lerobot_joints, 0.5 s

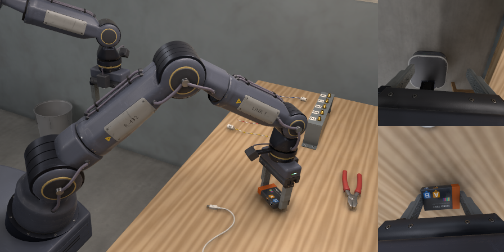R joints 39 35 -13 68 -6 62 -7, 405 -614 25, 1 0 -100, 65 76 1, 74. L joints -42 44 -1 80 -12 69 46, 430 -94 135, -2 -5 -100, -1 -100 5, 110. Torso joints 428. Camera -456 -742 689, 80 35 -49, 43 -90 5
{"right_j1.pos": 38.9, "right_j2.pos": 35.5, "right_j3.pos": -13.4, "right_j4.pos": 68.0, "right_j5.pos": -5.6, "right_j6.pos": 61.9, "right_j7.pos": -6.6, "right_grip.pos": 67, "left_j1.pos": -42.2, "left_j2.pos": 43.8, "left_j3.pos": -1.4, "left_j4.pos": 79.6, "left_j5.pos": -12.2, "left_j6.pos": 69.0, "left_j7.pos": 46.1, "left_grip.pos": 100, "t1.pos": 428.4}

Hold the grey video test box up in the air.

{"right_j1.pos": 39.0, "right_j2.pos": 21.4, "right_j3.pos": -10.7, "right_j4.pos": 81.7, "right_j5.pos": -10.7, "right_j6.pos": 62.2, "right_j7.pos": -25.4, "right_grip.pos": 55, "left_j1.pos": -32.4, "left_j2.pos": 43.9, "left_j3.pos": 14.2, "left_j4.pos": 88.8, "left_j5.pos": 5.2, "left_j6.pos": 50.9, "left_j7.pos": 31.9, "left_grip.pos": 73, "t1.pos": 428.4}
